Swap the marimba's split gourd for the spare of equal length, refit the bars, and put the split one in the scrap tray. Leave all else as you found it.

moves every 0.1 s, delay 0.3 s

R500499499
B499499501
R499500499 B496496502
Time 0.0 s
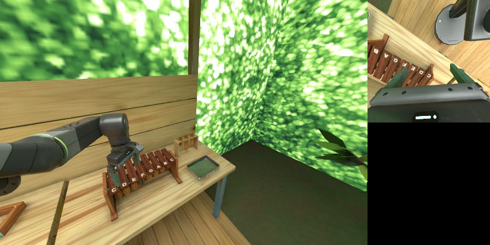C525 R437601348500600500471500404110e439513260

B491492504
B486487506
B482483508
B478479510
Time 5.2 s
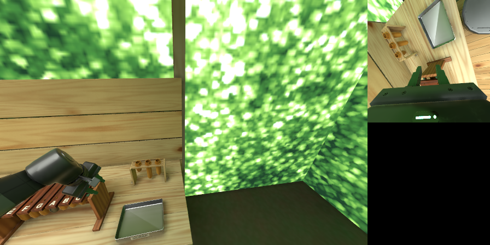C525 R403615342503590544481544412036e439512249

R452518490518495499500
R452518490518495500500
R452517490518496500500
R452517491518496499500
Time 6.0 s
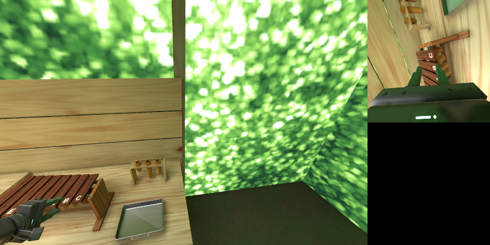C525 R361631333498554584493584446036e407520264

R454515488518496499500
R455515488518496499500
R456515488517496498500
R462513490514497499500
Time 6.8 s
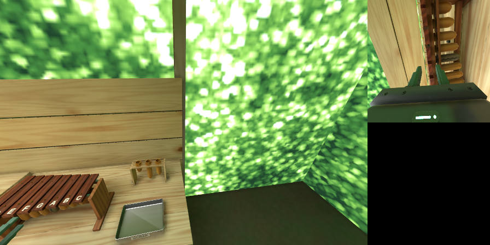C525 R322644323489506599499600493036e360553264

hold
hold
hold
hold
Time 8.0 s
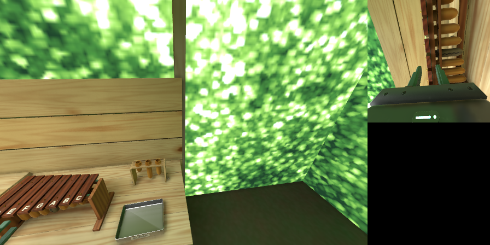C525 R318645322487500599500600500036e355560263

R499498523500499500500
R498498529
R498499528500499500500
R498499522
R499499515
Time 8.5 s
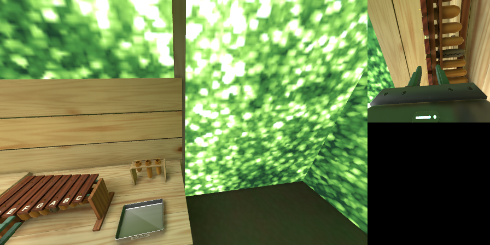C525 R317645328486500599500600500036e356560268

R500499508
R501499503
hold
hold
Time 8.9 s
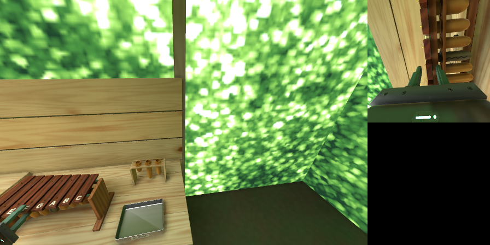C525 R316645338485500599500600500036e358561275

R500499500500500500464
hold
hold
hold
hold
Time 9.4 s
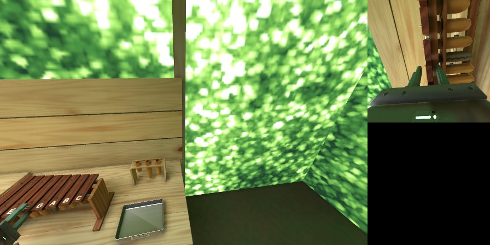C525 R316645339485500599500600500036e358561276

R501499499
hold
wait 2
R501494499
R501489499
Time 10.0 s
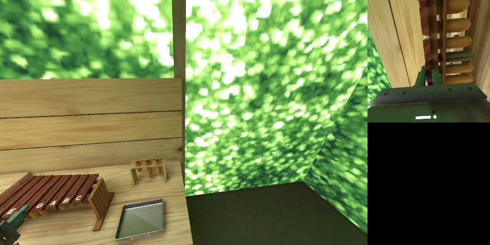C525 R316645339485500599500600500014e358561276

R501485500
R501484500
R501485499
R501488499
R501493500
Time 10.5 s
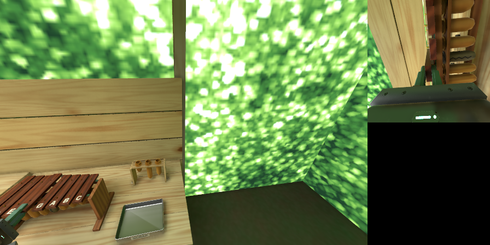C525 R316641339485500599500600500014e360558275

R501496500
hold
R501499499
hold
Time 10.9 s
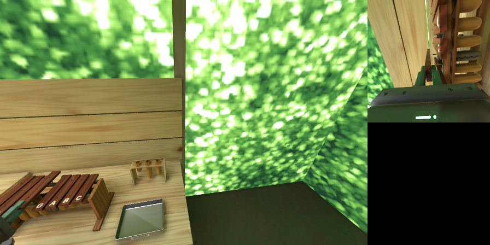C525 R316637339485501599500600499014e362554275

R501499499501500500500
hold
hold
R506499499
R513499498
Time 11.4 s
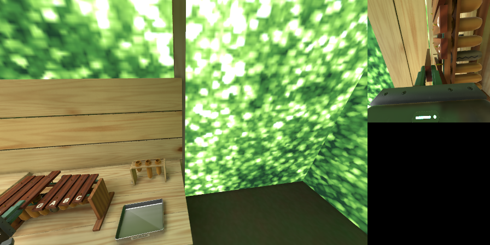C525 R316637339485500599500600500014e362554274

R524499496
R533499493
R536498493
R534499494
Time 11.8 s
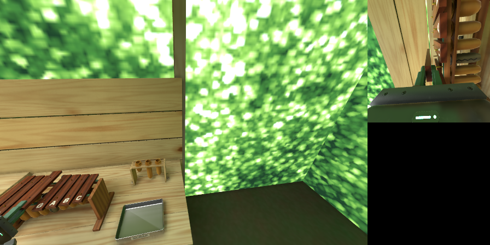C525 R320637338485500599500600500014e363553275

R524502496501500500500
R513503497
R506506499
R503508499
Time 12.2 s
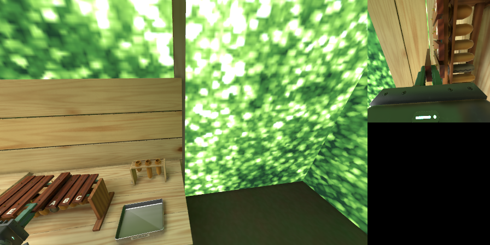C525 R334637336485500599500600500014e367550276

R501509500
R500508500500500500520
R501504499
hold
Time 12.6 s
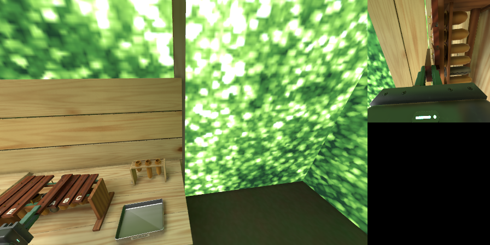C525 R336640335485500599500600501014e366551278

hold
hold
hold
R502500493
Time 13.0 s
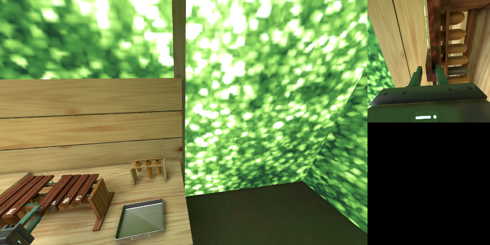C525 R336642335485500599500600500034e364553278

R503499485
R503498478499500500500
R504496477497500500500
R503490485493500500500
R501484494489500499500
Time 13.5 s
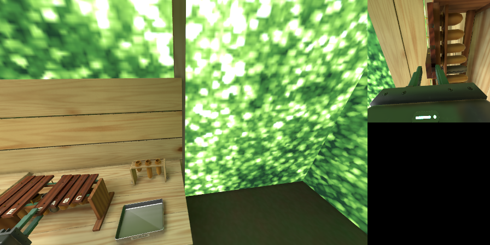C525 R337642331485500599501600500034e364553276

R501480500485501498500
R502477501483501497500
R501477501482500497500
R499480503481500498514
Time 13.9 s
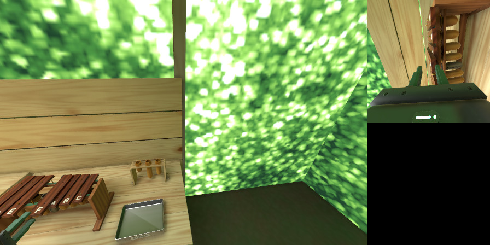C525 R337637326485513598502599487034e369545268

R495487508481500498500
R491494513481500497500
R489501516481500497500
R487504518482500498500
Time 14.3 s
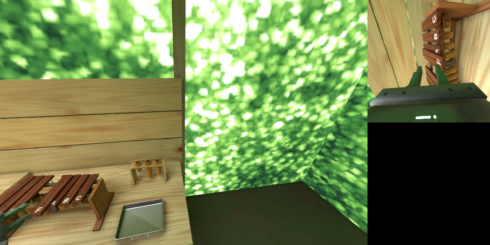C525 R337628327487540591506592461034e388529263

R487505519482500498500
R487505519481500497500
R487504518481500497500
R487504517482500497500
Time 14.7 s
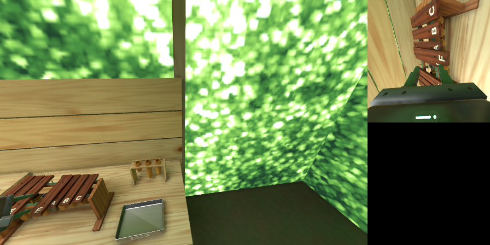C525 R331629335489564576509577436048e394525264

R488505517482500497500
R488504517481500497500
R488504517481500497500
R488504516481500497500
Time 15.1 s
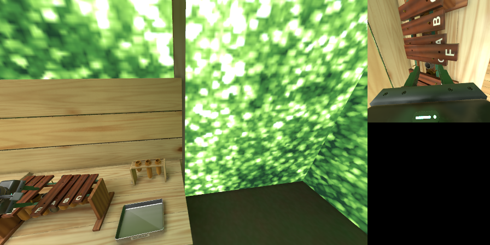C525 R325631343492583555512555418048e391528268

R487503516481500498500
R487502516482500498500
R488502515483500498500
R490501513485500498500
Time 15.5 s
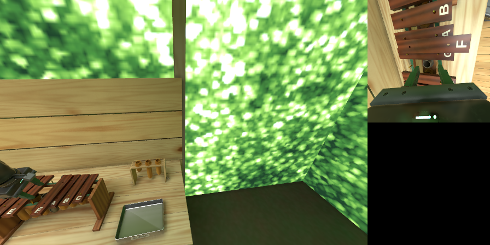C525 R319633351496596528514529405048e384535278

R493500509489500499500
R496500505493500499500
R499499501
hold
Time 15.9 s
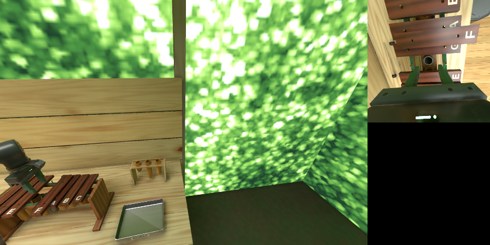C525 R314634357500600504515504401048e377547290

hold
hold
hold
hold
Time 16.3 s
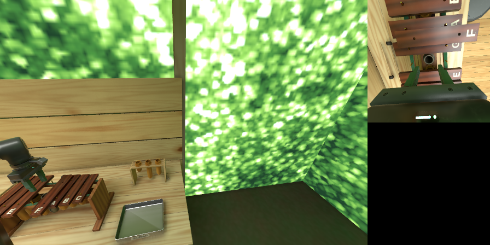C525 R313634358500600500515500401048e375551293

hold
R500499498
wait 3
R501505499
R500513498
R500526498
R500534499
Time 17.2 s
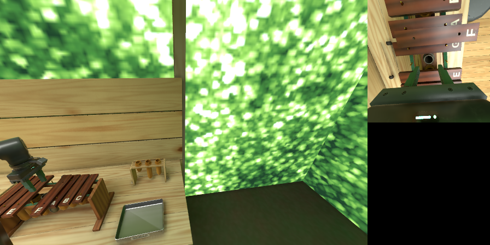C525 R313634358500600500515500401048e375551293

R500534499
R500527499
R501520498
R501513498
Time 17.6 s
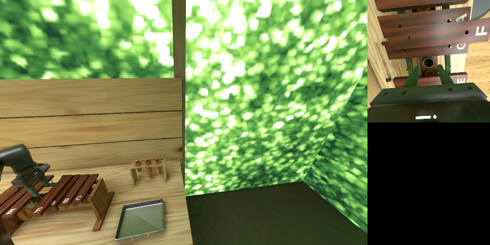C525 R313645358500600500515500401048e373555294

R500506499
R501501499
hold
R501498499500500500480
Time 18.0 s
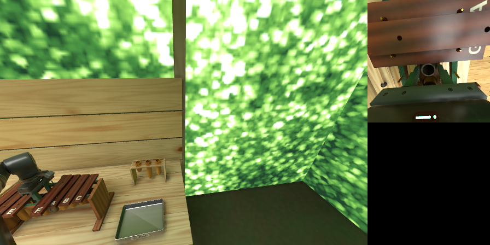C525 R313655358500600500515500401048e371558296

hold
hold
hold
hold
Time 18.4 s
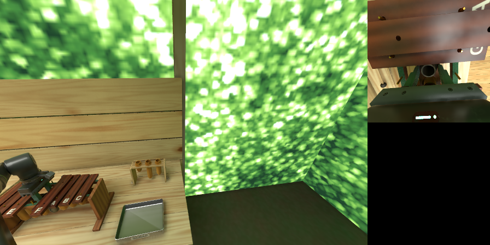C525 R313655358500600500515500401048e370558296

hold
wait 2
R501493499500500500490
R501485499
R500474499
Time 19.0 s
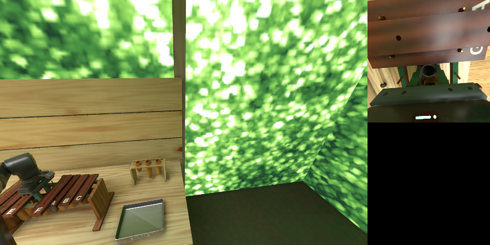C525 R313655358500600500515500401035e371558296

R500465499
R501456498
R501450498
R500448499
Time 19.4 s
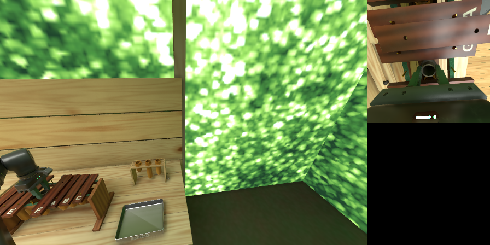C525 R312647358500600500515500401035e372556295

R500449499
R501452499
R501456499
R501468499
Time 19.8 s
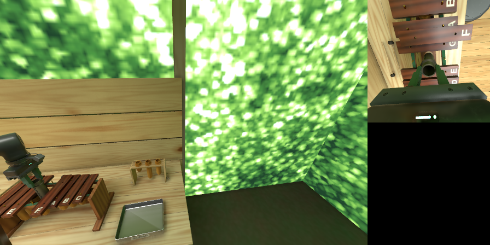C525 R312626358500600500515500401035e375550292

R501481498
R501491498
hold
hold
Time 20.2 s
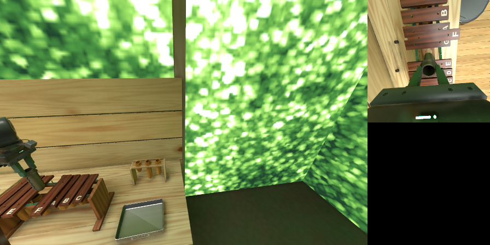C525 R312610358500600500515500401035e377548291

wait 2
R499500497502500501500
R498500494505500501500
R496500488509500501500
R493501483513500502500
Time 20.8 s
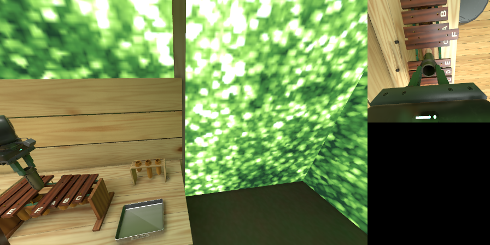C525 R313609358500600500515500401035e377548291

R491502480516500502500
R491503479518500502500
R491503478519500502500
R491503479518500502500
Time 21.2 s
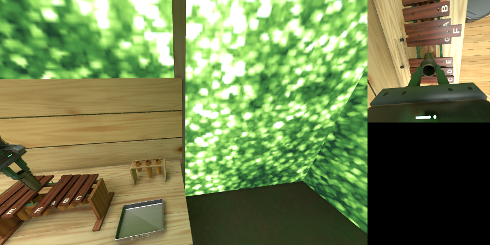C525 R310610352498599516514516402035e380542284

R491505480518500503500
R491506481518500503500
R492507481518500503500
R492508482518500502500
